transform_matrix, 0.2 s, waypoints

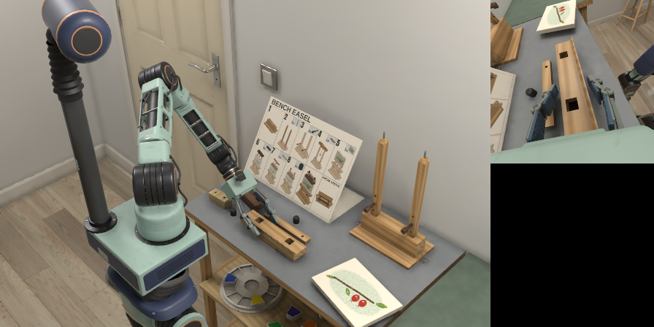R 403 -3 41, -1 -77 -64, -100 2 0, 71. Base. Camera -599 -1084 1350, 53 61 -58, 74 -68 -4
matrix: -0.014 -1.000 -0.013 0.403 -0.642 0.019 -0.767 -0.003 0.767 -0.003 -0.642 0.041; gripper: 0.071
base: 0.000 0.000 0.000

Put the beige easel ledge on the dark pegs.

matrix: -0.015 -1.000 -0.012 0.403 -0.643 0.019 -0.766 -0.006 0.766 -0.004 -0.643 0.038
